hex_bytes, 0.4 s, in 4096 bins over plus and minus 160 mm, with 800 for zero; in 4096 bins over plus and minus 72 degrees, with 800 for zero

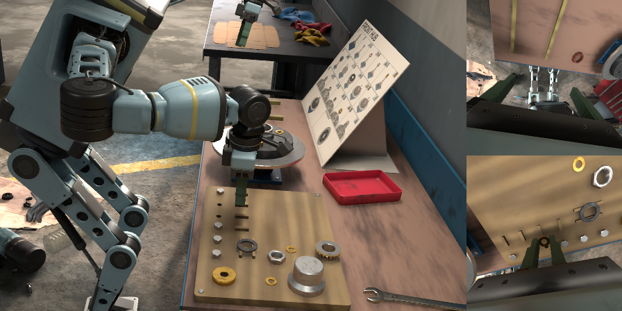R 59 595 999, 0 100 0, -9 0 -100, 21. L 57 444 1700, -24 93 -28, 6 -27 -96, 110. Base. Camera 654, 3 45 89, 100 -7 0

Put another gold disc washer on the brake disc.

79F38E642800800800D7E800800800800800800000800800800
